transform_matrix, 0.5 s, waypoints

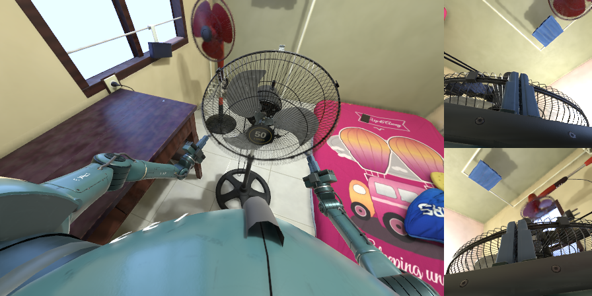R 591 -298 701, 95 26 19, 4 50 -87, 3. L 619 206 705, 92 -34 18, 0 48 88, 1. Base. Head 11 49. Camera 106 16 1246, 65 13 -75, 20 -98 0
right matrix: 0.320 0.041 0.946 0.591 -0.827 0.499 0.258 -0.298 -0.462 -0.866 0.194 0.701; gripper: 0.003
left matrix: 0.387 0.004 0.922 0.619 0.806 0.484 -0.340 0.206 -0.448 0.875 0.184 0.705; gripper: 0.001
base: 0.000 0.000 0.000
head: 0.201 0.850

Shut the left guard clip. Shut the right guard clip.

right matrix: 0.322 0.042 0.946 0.613 -0.826 0.500 0.259 -0.297 -0.462 -0.865 0.196 0.702; gripper: 0.006
left matrix: 0.391 0.002 0.920 0.644 0.804 0.486 -0.342 0.200 -0.448 0.874 0.188 0.709; gripper: 0.006
head: 0.201 0.847
